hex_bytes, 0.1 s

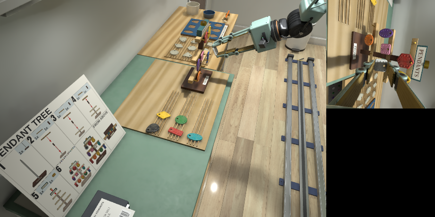R 267 600 1062, -81 50 30, -46 -86 20, 43. Base. Camera 1656, 0 68 73, 100 0 0

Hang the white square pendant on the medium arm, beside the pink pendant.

7F07FA8277BE7F57FFC8E800800800
